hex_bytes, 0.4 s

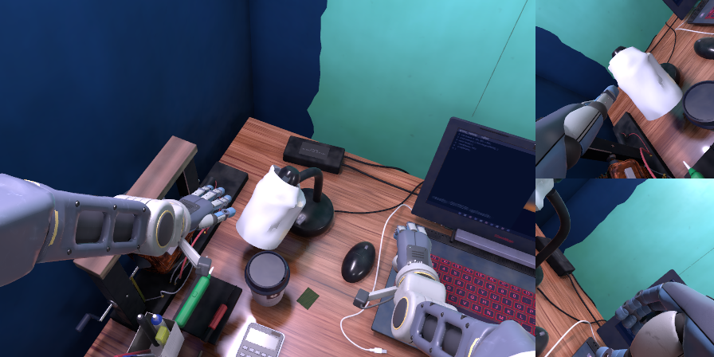R 233 787 402, 6 90 43, 19 -43 88, 34, tips 13 16 104, 18 63 105, 3 64 106, -10 64 102. L -120 718 393, -5 100 -1, -43 -3 -90, 24, tips 46 -87 63, 22 -118 84, 3 -129 86, -15 -122 82. Camera 952, -1 81 58, 100 1 0

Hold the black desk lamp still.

A378B5A666C196351B8BE800800800800800800800800800800800800879896A8E78A8AE781B56800800800800800800800800800800800800
